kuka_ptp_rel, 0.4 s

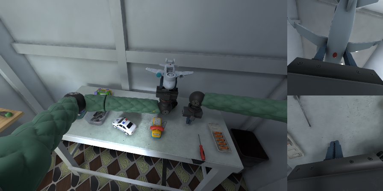R joints 81 49 -102 113 76 -75 67, 684 -205 43, 0 0 -100, 1 100 0, 4. L joints 66 27 -92 106 -114 -96 99, 650 -29 397, 0 0 100, 0 100 0, 51. Torso joints 664. Base. Head 9 39. Camera 149 11 684, 76 13 -64, 16 -99 0

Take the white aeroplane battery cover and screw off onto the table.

R: PTP_REL {A1 -1.05, A2 -0.35, A3 -0.34, A4 -0.59, A5 -1.02, A6 0.82, A7 0.10}
R: GRIP(0.0)
L: GRIP(41.3)
